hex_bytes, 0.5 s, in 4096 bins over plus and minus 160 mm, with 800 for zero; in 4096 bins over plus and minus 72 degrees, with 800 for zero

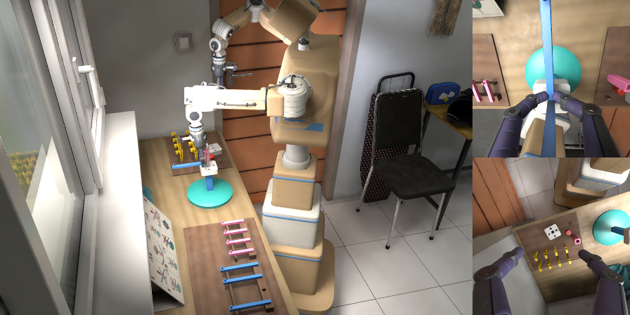R -82 828 1768, 0 100 -1, -9 -1 -100, 90, tips 0 -53 146, 0 53 147. L -154 989 1415, 9 100 -2, -24 4 97, 5, tips 0 10 145, 0 -12 146. Base. Camera 1177, 0 57 82, 100 1 0

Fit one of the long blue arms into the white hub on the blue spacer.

800800800800800800482800800800800800800810805896800800800FFF800800800800800800800800800
